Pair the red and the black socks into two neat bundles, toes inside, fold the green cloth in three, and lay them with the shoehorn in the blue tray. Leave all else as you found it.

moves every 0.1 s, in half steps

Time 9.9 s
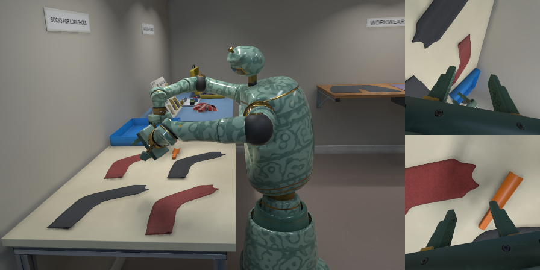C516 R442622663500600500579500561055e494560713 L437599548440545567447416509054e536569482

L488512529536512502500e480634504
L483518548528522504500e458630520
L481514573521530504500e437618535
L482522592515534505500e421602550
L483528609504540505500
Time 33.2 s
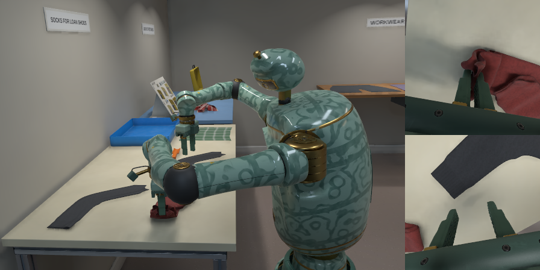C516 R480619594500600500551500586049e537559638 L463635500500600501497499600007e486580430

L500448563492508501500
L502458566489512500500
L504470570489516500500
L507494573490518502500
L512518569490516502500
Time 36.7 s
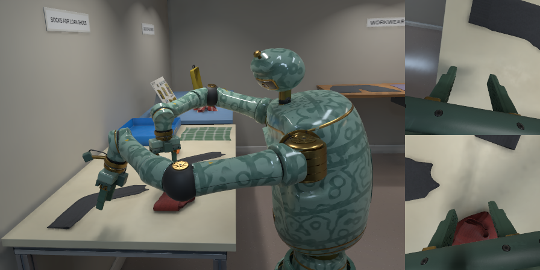C516 R459623556500600500591500541052e506561610 L417624491463593506517500599051e485583433

R494502485 L479496476500500506500
hold
hold
hold
R502498499
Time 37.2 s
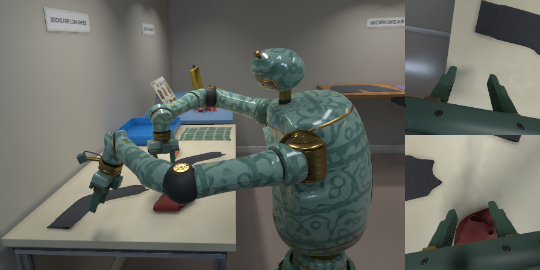C516 R458624554500600500592500539052e505561608 L414623488460591507517500599051e485583431

B501500500
B504500500
B508500500
B510500500
B512500500
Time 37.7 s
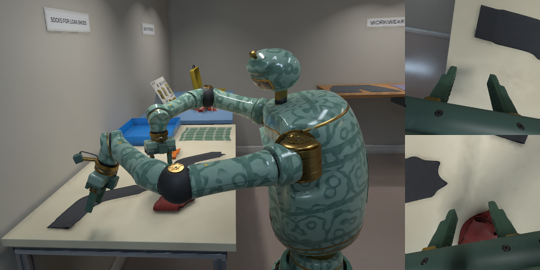C516 R455624554500600500592500539052e502561608 L410623488460591507517500599051e483583432

L502498499 B514500500
B516500500
B517500500
B518499500
B517499499
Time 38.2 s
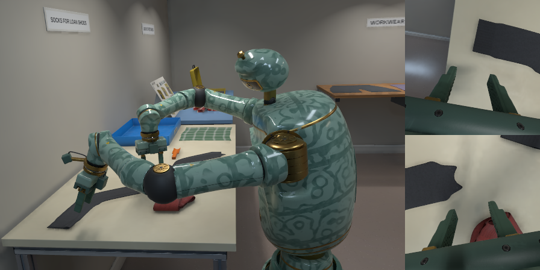C516 R446624555500600500592500539052e494561609 L402623489460591507517500599051e474583432

B516500499
B515500500
B514500500
B511500500
B508500500
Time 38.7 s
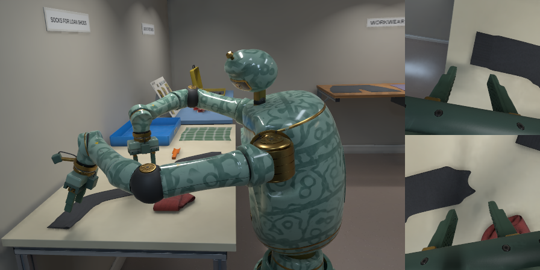C516 R439624556500600500592500538052e486561610 L395624490460592507517500599051e466583433

B506500500
hold
hold
hold
R497516508499498503500 L487514505502500499500
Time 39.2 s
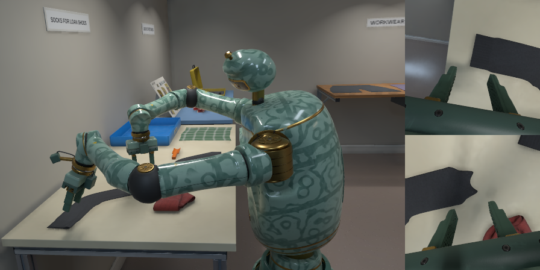C516 R438624556500600500592500539052e485561610 L393623490460591507517500599051e465583433

R489538515498498505500 L470536511504500498500
R483556522498498505500 L457550516503498497500
R483560522498498505500 L452554516506498498500
R488556518498498505500 L462556514
R494550511 L473554509503500501500
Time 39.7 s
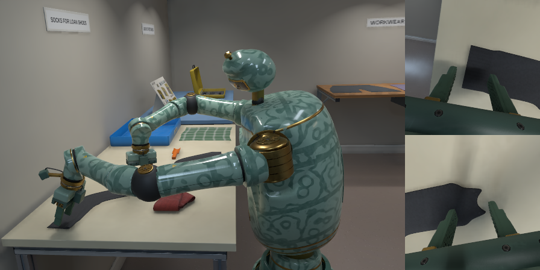C516 R434638561496600498591504541052e485570613 L383637494463592510516496599051e463588446

R498538505 L486542504
R501526502498500501497 L496530502500500500496
R499512498 L501514502
R497504499501500502488 L502506504500500500488
R494506496 L500506506
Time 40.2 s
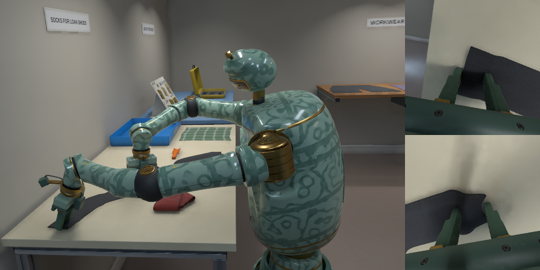C516 R434643562495600498591505541038e485573613 L382643495463592511516495599036e464591451

R489504494500500500490 L500506511500500500490
R484504492498500501490 L500506515
R487504495500500500490 L501506513498500501490
R489504494500500500490 L502506514498500501490
R489504494500500500491 L504506514500500500492
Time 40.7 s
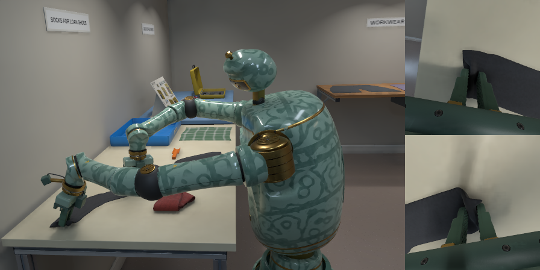C516 R430643560495600498591506540018e483573611 L382643498462592511516495599006e464591453

R486504493500500500491 L503506516499500498492
R486504493500500500494 L502506514499500498500
L501506513500500500495
R497502499 L502502506
R504484498501500497500 L507484501
